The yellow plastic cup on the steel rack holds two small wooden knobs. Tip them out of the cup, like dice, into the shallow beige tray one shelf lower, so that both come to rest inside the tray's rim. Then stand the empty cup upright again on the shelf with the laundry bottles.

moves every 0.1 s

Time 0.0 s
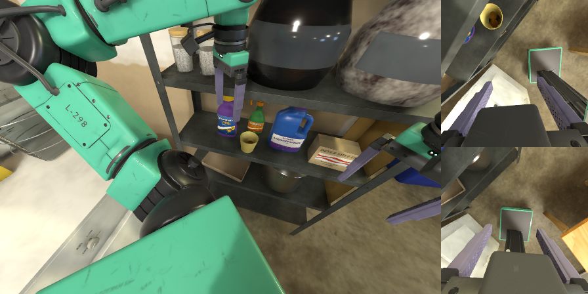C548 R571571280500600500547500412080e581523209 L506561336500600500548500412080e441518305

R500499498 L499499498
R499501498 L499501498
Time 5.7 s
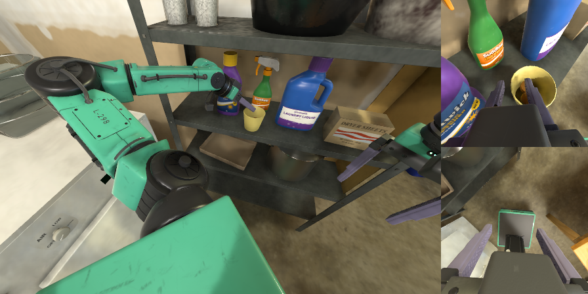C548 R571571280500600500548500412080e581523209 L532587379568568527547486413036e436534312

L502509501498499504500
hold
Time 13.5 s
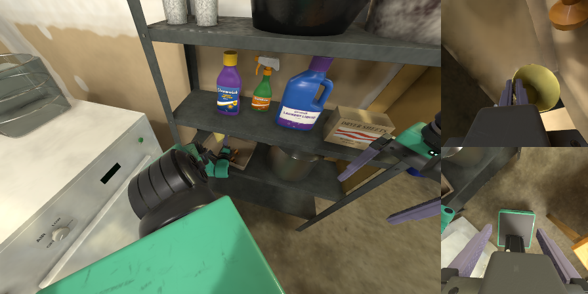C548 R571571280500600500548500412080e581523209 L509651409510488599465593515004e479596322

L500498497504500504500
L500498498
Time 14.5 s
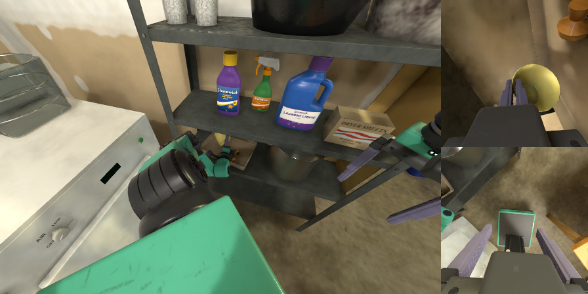C548 R571571280500600500548500412080e581523209 L511652407513502599480598500004e473588327

L505498490487503487500
L505498489487503488500
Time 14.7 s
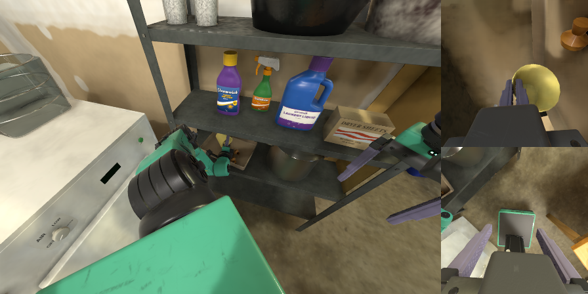C548 R571571280500600500548500412080e581523209 L512652405515511598490599491004e469583329

L504497488487502488500
L504496488486502488500
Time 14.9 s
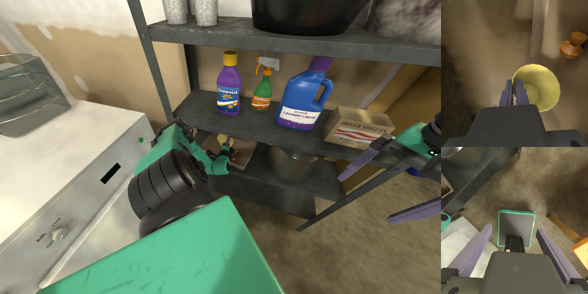C548 R571571280500600500548500412080e581523209 L513652402518519596499598481004e466579331

L505495487486503488500
L505495485486503488500
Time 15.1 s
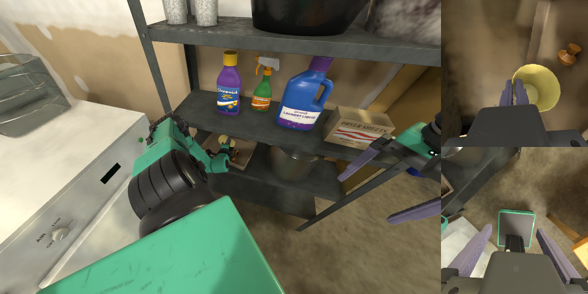C548 R571571280500600500548500412080e581523209 L514651399522528593508595470004e463574332

L505494484486502488500
L505493483486502489500
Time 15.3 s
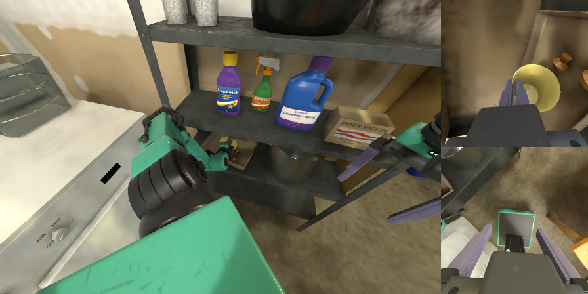C548 R571571280500600500548500412080e581523209 L516650396526535590516590460004e460569332

L505493482486502489500
L506492480486502489500
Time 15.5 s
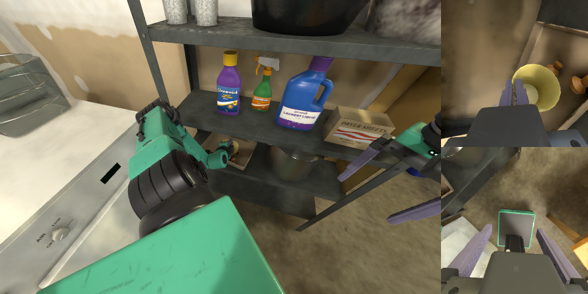C548 R571571280500600500548500412080e581523209 L517649392531542585523584450004e458564332

L506491479485502489500
L506490477485502489500
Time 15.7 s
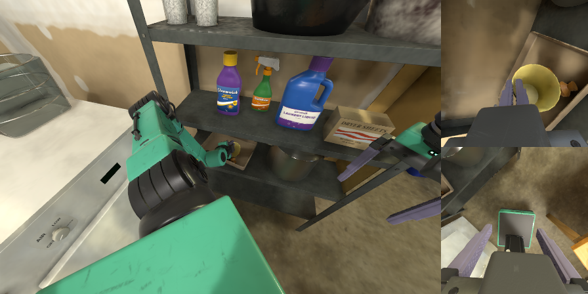C548 R571571280500600500548500412080e581523209 L518647388536549579529575441004e456558332

L506488475485502489500
L507487473485503489500
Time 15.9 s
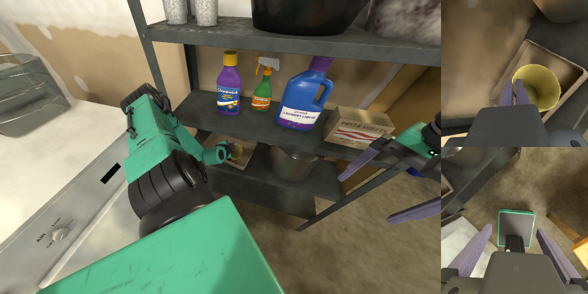C548 R571571280500600500548500412080e581523209 L520645382541555573534565432004e454553331

L507485471485503490500e486478491
L507483468485503490500e485478489
